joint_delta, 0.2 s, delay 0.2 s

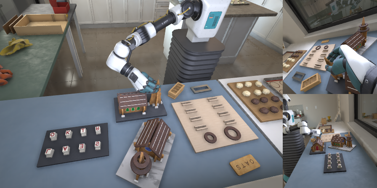R joints 31 65 65 119 -82 0, 483 -477 151, -3 86 -51, 100 4 1, 17, tips 15 31 124, 22 63 125, 3 63 124, -10 40 66, -22 39 59. Torso joints 304. Base. Camera 998 -679 624, -69 17 -70, 20 98 4

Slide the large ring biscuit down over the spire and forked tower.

R502505506503500508505t500497500i501501500m503502501r500500500l500500500 B500500500
